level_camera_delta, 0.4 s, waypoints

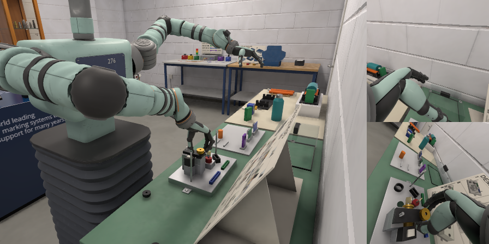R 46 362 688, -2 100 -1, 94 2 34, 36, tips 13 15 105, 20 63 105, 6 64 105. L 288 128 1008, 12 64 -76, -99 0 -15, 81, tips 13 9 104, 18 -86 105, 4 -88 105. Base. Camera 469, -1 36 93, 100 2 0

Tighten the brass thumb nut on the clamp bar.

R503500498501417500501t500500500i500501500m500500500 L500501501t500500500i500498500m500500500 B500500500
